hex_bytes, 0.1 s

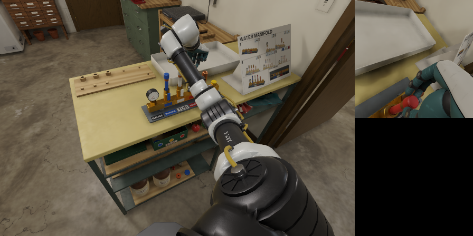R 83 405 698, 2 100 4, 54 -5 84, 19, tips 14 28 124, 24 60 125, 6 64 125, -10 42 56, -22 41 51. Base. Head -50 44. Camera 606, 2 73 68, 100 -3 0

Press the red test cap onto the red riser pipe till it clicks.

7FE80D7B8800800800AB37FE7DC8017FE8498028028278018027FD82B7F580B81C800800800800800
